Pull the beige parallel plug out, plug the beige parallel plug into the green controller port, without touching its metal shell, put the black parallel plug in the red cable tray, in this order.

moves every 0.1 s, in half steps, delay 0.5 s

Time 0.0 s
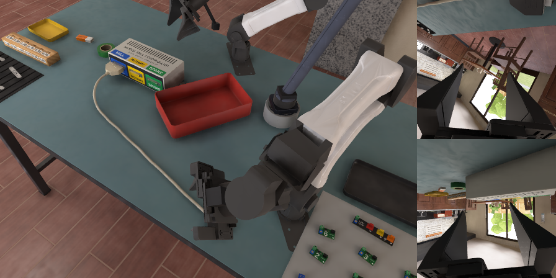C550 R480642483421554471545520413075 L500644323419557513509535407075

hold
R493498496501498498500
R481496488504494493500
R468490477509490485500
R455492468513484478500
R445492460514482474500
R439498455515480469500
R434502450517480469500
R433504447517480469500
R429506446519480469500
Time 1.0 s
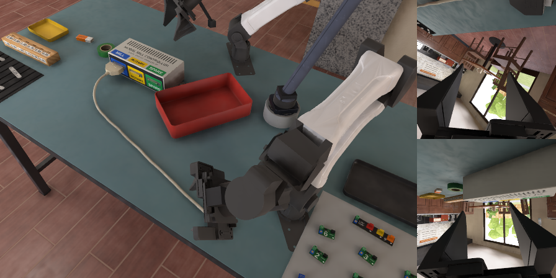C550 R476641480426560470551520416075 L500644323419557513509535407075

R426512444519480469500
R424518445519480469500
R422520443519480467500
R420518444519482467500
R421516446517484469500
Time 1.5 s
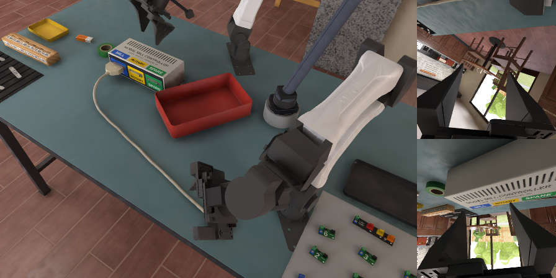C550 R460641469448579468567515428075 L500644323419557513509535407075

R433516453516486471500
R449518461513488476500
R475516475508492484500
hold
R500504498
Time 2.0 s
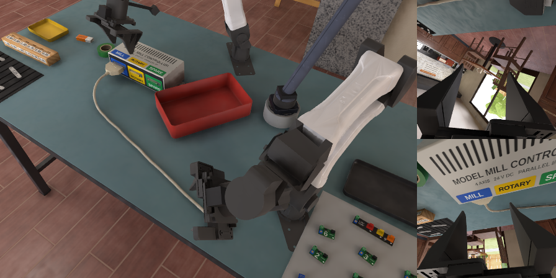C550 R440643456473593474580507440075 L500644323419557513509535407075

hold
R499502496502498500500
R500510498502498501500
R498522500501496504500
R501540504501496506500
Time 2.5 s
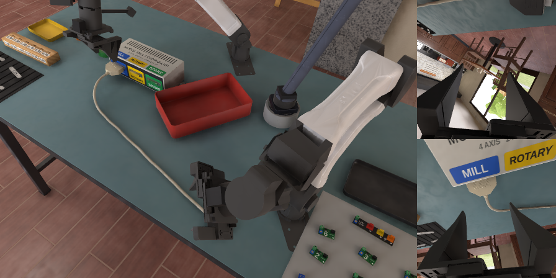C550 R432646449487597479584500446075 L500644323419557513509535407075

R503548503502494508500
R501546506
R499542511501498506495
R500536510
R502532510501500504460
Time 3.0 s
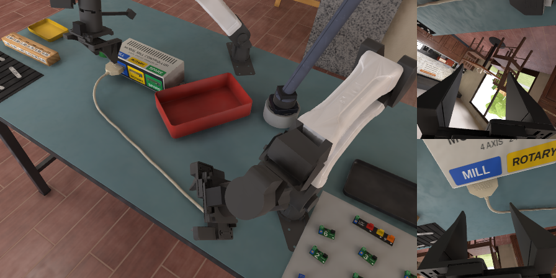C550 R431648449486597479584501446075 L500644323419557513509535407075

R502522508499500502460
R500514506500500502460
R500514506502500500490
R500512508502500500490
R500512508502500500490
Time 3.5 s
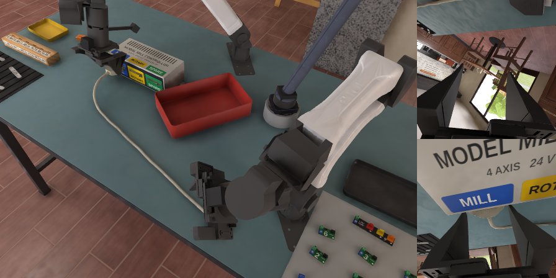C550 R432660451483597480585504448059 L500644323419557513509535407075

hold
hold
hold
hold
R475496473492496510500
R452480440482492521500
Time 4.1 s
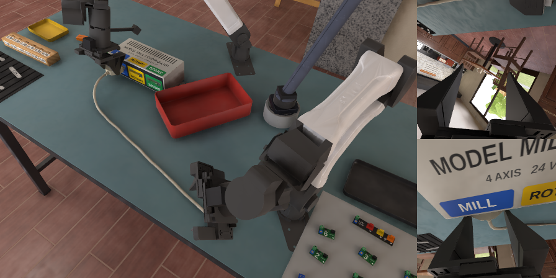C550 R432660451482596479585505448054 L500644323419557513509535407075

R432466416471488532500
R413452392463484542500
R406442377456478548500
R400430362452472555500
R393422349447468561500
R387414336442464564500
R387412334442458566500
R387412336443454568500
R381416342442468566500
R372418348441488562500
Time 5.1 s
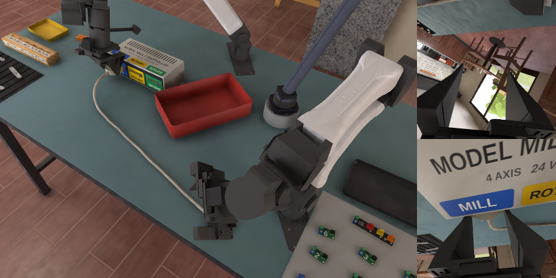C550 R431660449482596477586505449054 L500644323419557513509535407075

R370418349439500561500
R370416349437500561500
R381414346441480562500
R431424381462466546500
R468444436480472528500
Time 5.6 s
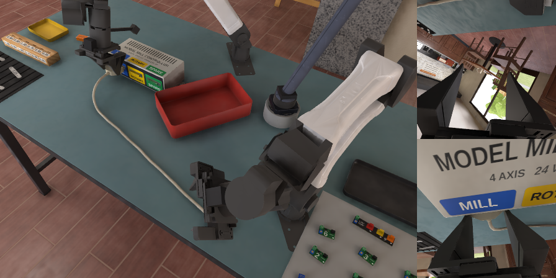C550 R431660449482595476588505453054 L500644323419557513509535407075

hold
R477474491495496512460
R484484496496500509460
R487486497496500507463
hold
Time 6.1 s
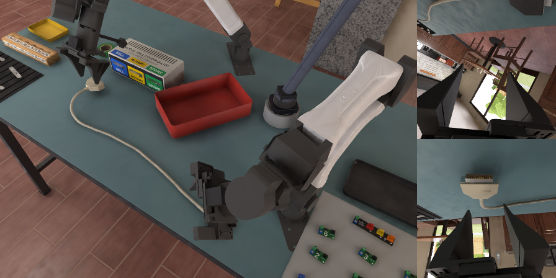C550 R420653430465582454588513455055 L500644323419557513509535407075

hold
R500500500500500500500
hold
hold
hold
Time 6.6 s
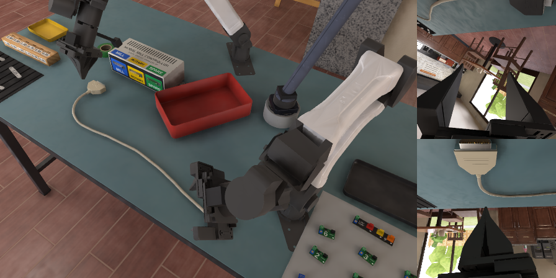C550 R418650429462579451589516457000 L500644323419557513509535407075

hold
R501508512505504495510
R502514524510508489528
R504520532517512484500
R507522535519514479521
R509522537521514476500
R512522538521516476518
R510522539521516476500
R509522535521514476509
R507518527518510481500
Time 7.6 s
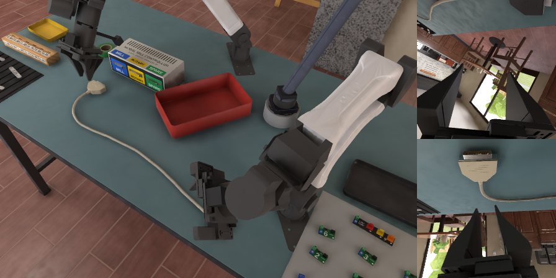C550 R418651432465583457588513455028 L500644323419557513509535407075

R507514521513508486500
hold
R502506508503504495500
hold
hold
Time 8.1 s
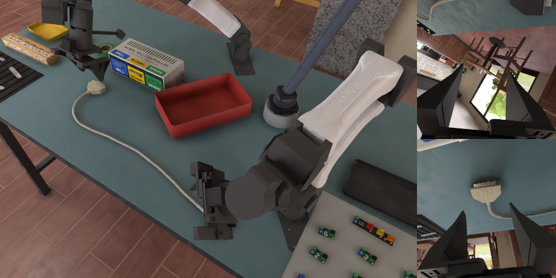C550 R421656440478594475584505447075 L500644323419557513509535407075

R499520494
R497536488500500500495
R497546488
R501550487500502500493
R501544485
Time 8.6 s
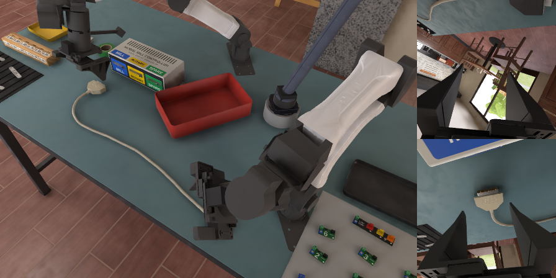C550 R422657442483597481583503444075 L500644323419557513509535407075

R499540488
R498524492
hold
hold
R501508496
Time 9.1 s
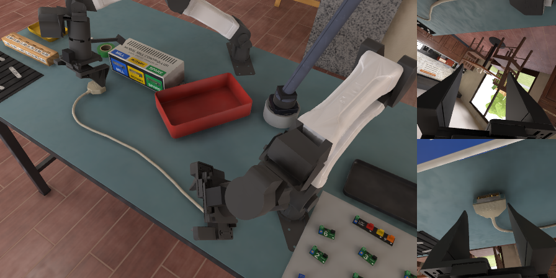C550 R421664440483596480583503444068 L500644323419557513509535407075

R500506494500500498460
R499506494500500498460
R499506494500500500460
R499506494500500500490
R501508496500500500490
R501506496500500500490
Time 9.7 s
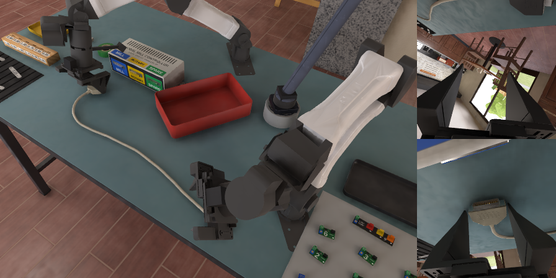C550 R421668439482596480582503443068 L500644323419557513509535407075

R501504496
R509490494
R520472489
R537456483500498502500
R550450475
R564458468499496502500
R577472462499494502500
R589486461500494500500
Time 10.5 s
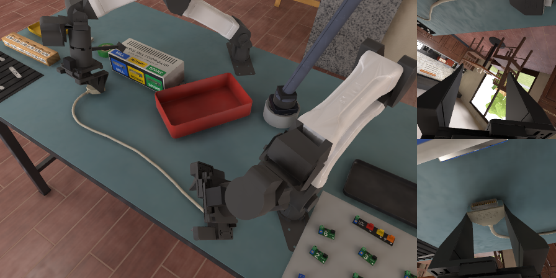C550 R421668438483596480582503444054 L500644323419557513509535407075

R590490463500494500500
R587492470
R582492480
R567494489498498500500
R551496498
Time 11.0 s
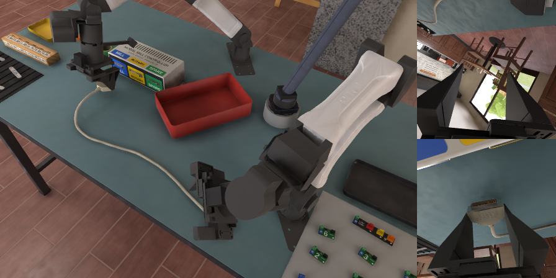C550 R433661433483597480584504445054 L500644323419557513509535407075

R529496499
R514496499
hold
hold
R515496501500500500500
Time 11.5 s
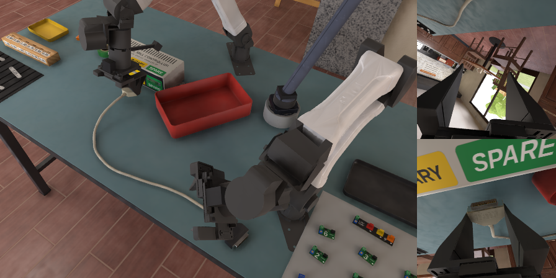C550 R453660427484597481585503448054 L500644323419557513509535407075

R528496505500500498500
R537496507
R533496508498500499500
R521496503
hold
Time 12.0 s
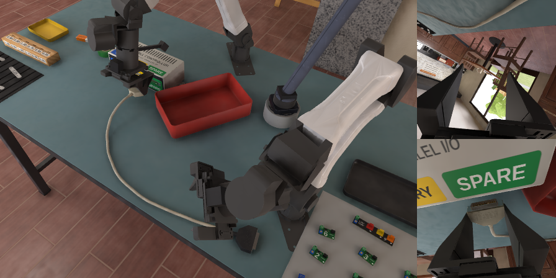C550 R456660428485597480585503448054 L500644323419557513509535407075

hold
hold
R502496500
R500494502496500501500
R505494503
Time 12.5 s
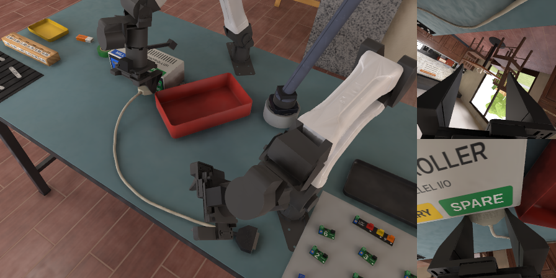C550 R463660430486597481585502448054 L500644323419557513509535407075

R505496505
R510500514501500498500
R518502524507500494500
R535504541516502488500
R552506559524502480500
R553508563523502478500
hold
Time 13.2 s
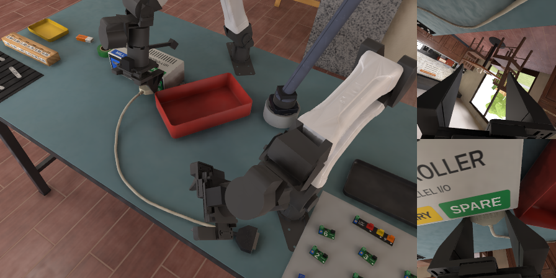C550 R463660431486597480585501447054 L500644323419557513509535407075

hold
R530508532516504488500
R512506505507502496500
R498502492504502499500
R491500490504500499500
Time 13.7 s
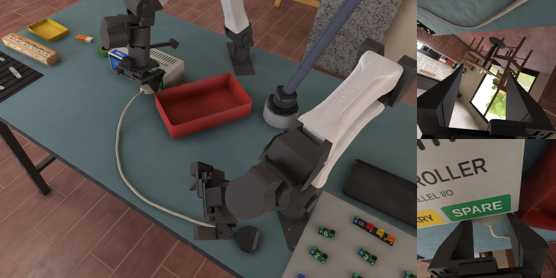C550 R464661432487597481585501448054 L500644323419557513509535407075

R490494494502500501500
R497490503501500504500
R501492506500500502500
hold
hold
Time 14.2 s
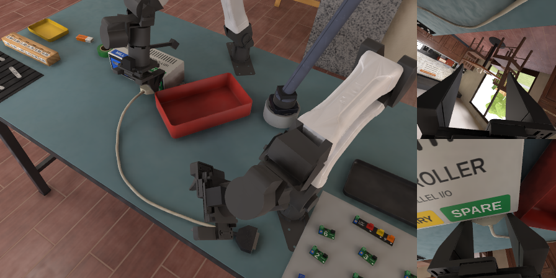C550 R464661431487597480585501447054 L500644323419557513509535407075

R503494505502500501500
R503494512504500501500
R504494509502500501500
R505494505
R510496514502500500500
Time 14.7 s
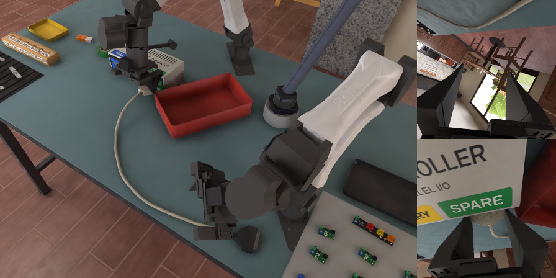C550 R463660430486597479585501447054 L500644323419557513509535407075

R520498524507500494500
R539502542515500486500
R554504559525502477500
R557506562525504477500
R554504561525504477500
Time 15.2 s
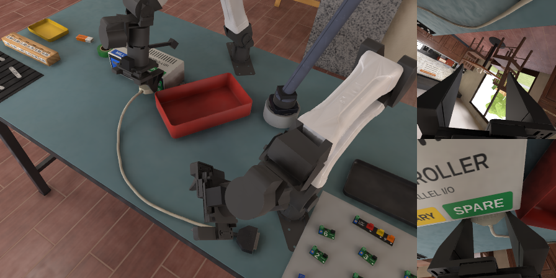C550 R463660432485597481585502447054 L500644323419557513509535407075

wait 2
R577504588535504469500
R598504612545504458500
R614502628552504452500
R628498641559502446500
R643494654565500439500
R657492667572498433500
R668486681577496427500
R678480695584496422500
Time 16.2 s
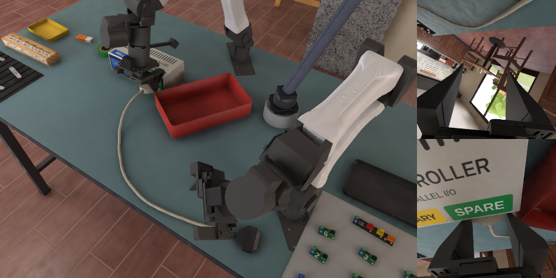C550 R464660433486597482585502448054 L500644323419557513509535407075

R692474708590496414500
R700470718595496410500
R697470723598508414500
R691470723599522418500
R687472724602530421500
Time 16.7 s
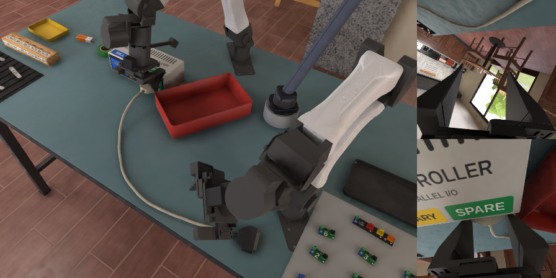C550 R465660433487598482587503451054 L500644323419557513509535407075

R689474723602532419500
R692470716597512416500
R699470714595492410500
R699468712593482409500
R699468714592480407500
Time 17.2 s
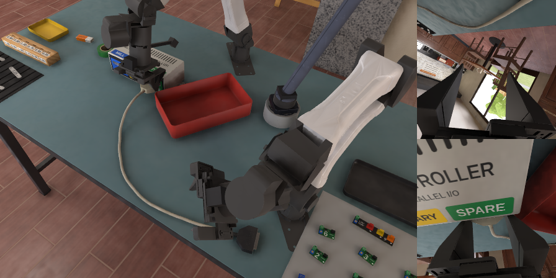C550 R465661434488598483587502450054 L500644323419557513509535407075

R693470714594494413500
R689474715597506416500
R676476702590510422500
R666484690585508425500
R653490676578508431500
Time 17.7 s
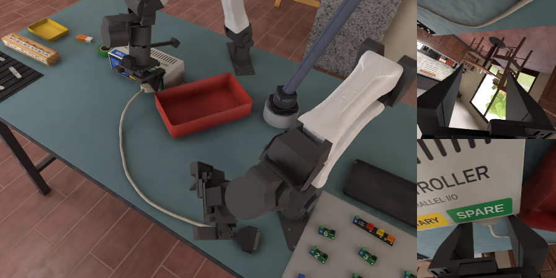C550 R466661434488598484585502447054 L500644323419557513509535407075

R641494663571508437500
R630498651566506442500
R620502637559506448500
R610506621552504452500
R599508607545502458500
R587508594540502463500
R576508580533502467500
R562508569526502473500
R550506553520502481500
R528500528510500489500
R504494501500498498500
R484486475488496509500
R470480460481496515500
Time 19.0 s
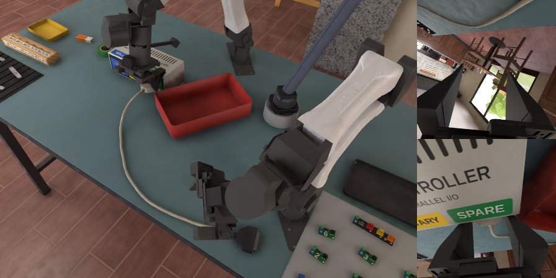C550 R465660434486597483585502447054 L500644323419557513509535407075

R482486478487498507500
R498494499498498500500
R504494499500498498500
R504494499
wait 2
R504496499500498498510
R502492500500498500509
R501474498
R499454496
R492436494
R484424494500500500505
R468416496496498507500
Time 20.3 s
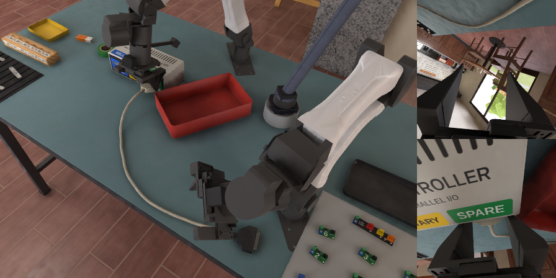C550 R464660433485597481585503447054 L500644323419557513509535407075

R451416500491498513505
R433426511490498517500
R425434514488500519500
R435448514490500517500
R453462510493500512500
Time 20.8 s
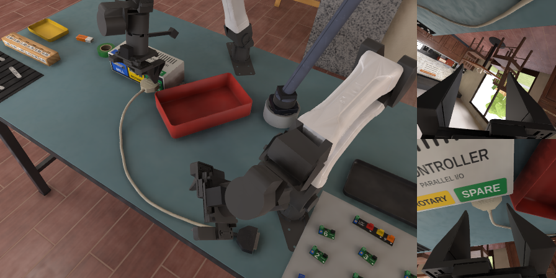C550 R463650432485597481585503447068 L500644323419557513509535407075

R474478504
R488492501499500502500
hold
hold
L505504495499504494500
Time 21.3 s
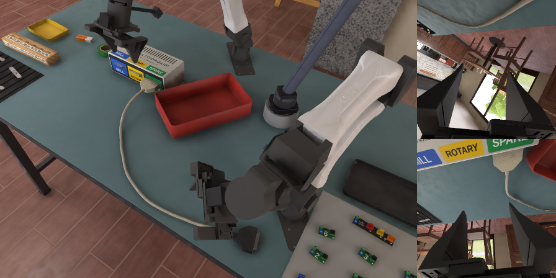C550 R448633434472592473584510447073 L500644323419557513509535407075

L508508490495508489500
L513510485491514482500
L518510481488518478500
L522510480486522475500
L524512482485524473500
L527512483485524473500
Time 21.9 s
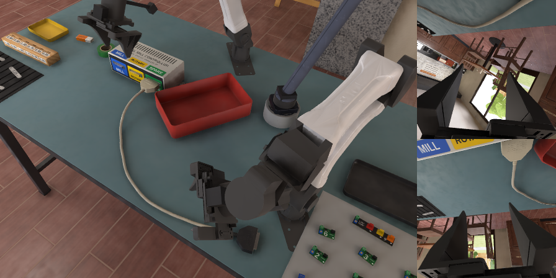C550 R445630434469591472584512447073 L500644323420558514509534406075

L529512483485524473500
L529512485485524473500
L532510486485524473500
L534510487485524473500
L539510490487524472500
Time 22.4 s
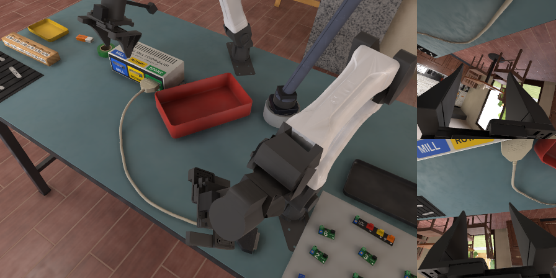C550 R445630434469591472584512447073 L504647319434573519500525403075

L544514495486524470500
L549514498486524470500
L550512502485524473500
L552510504484524475500
L556512509486524475500
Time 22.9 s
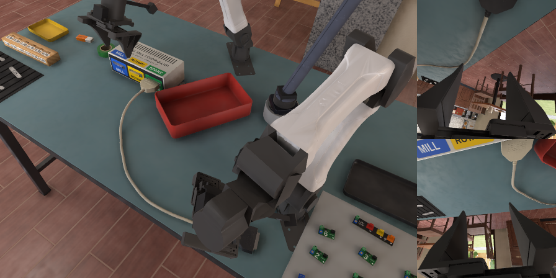C550 R445630434469591472584512447073 L512650316456587520486515402075

L554512509486522475500
L545512507488518478500
L532508504492514483500
L517504502
L508502500
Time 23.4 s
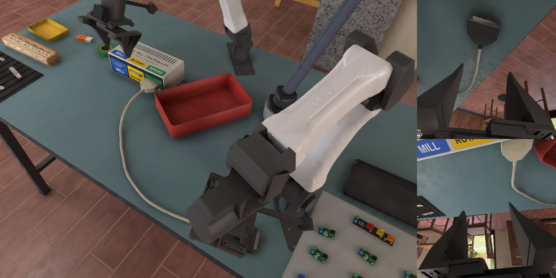C550 R445630434469591472584512447073 L523653316480597516470509405075

hold
L502502501
L502504501
L502520501
L500538502
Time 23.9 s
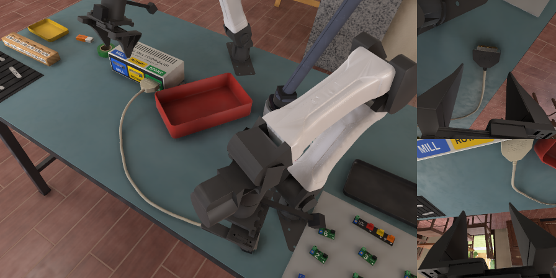C550 R445630434469591472584512447073 L532655317497600509459507409075

L499552504
L499554504500502498497
L501550506
L501544506
L503530505
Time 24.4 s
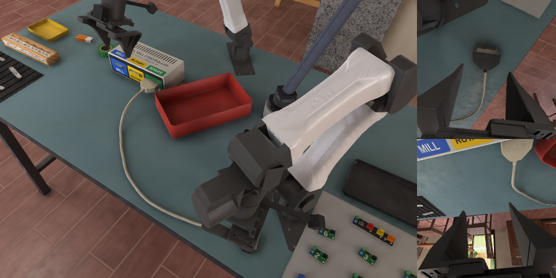C550 R445630434469591472584512447073 L532657317496600509459507409075

hold
L502508501
L502508501500500500460
L502508501500500500460
L505508505501500498460
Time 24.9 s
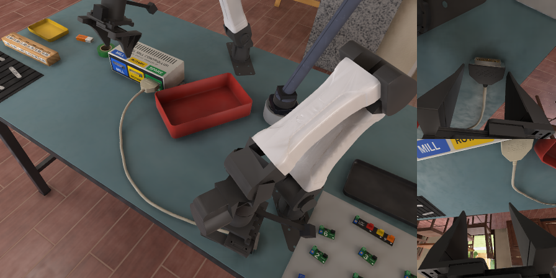C550 R445630434469591472584512447073 L532668318497600509458507409072

L507508504501500498490
L508506506503500497490
L506506507503500497490
hold
hold
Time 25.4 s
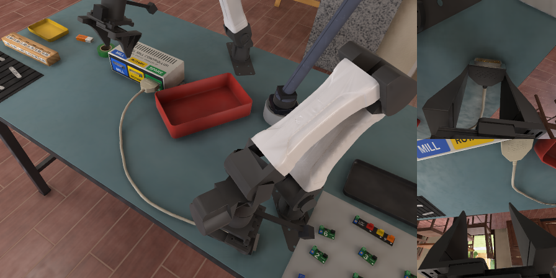C550 R445630434469591472584512447073 L531668318496600508458506409055

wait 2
L496490507
L482472511504498499500
L453456518502494508500
L426450525498488517500
L412452534495482522500
L410456545496478524500
L418458561500474525500
L431462579506474523500
L446468592511474518500
L454472598512476516500
